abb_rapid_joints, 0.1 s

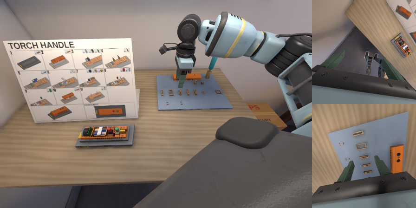R joints 126 65 -84 101 92 -97 -21, 519 -381 84, 0 1 -100, 84 -54 -1, 60. L joints 156 54 -91 103 114 -109 53, 469 288 265, 0 0 -100, 0 -100 0, 110. Torso joints 272. Base. Head -34 48. Camera 219 -44 411, 55 -38 -74, -56 -83 0
T_ROB_R: MoveAbsJ [126.1,64.5,-83.5,100.8,92.2,-96.7,-20.9], vmax, fine, tool0;
T_ROB_R: g_MoveTo 60.3;
T_ROB_L: MoveAbsJ [156.3,53.7,-90.7,103.0,114.3,-108.9,53.4], vmax, fine, tool0;
T_ROB_L: g_MoveTo 110.0;
Set_torso [272.2];
Set_base [0.0,0.0,0.0];
Set_head [-34.3,48.1];

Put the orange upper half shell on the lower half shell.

T_ROB_R: MoveAbsJ [125.2,63.8,-82.7,87.6,89.7,-96.9,-33.6], vmax, fine, tool0;
Set_base [0.1,0.0,0.0];
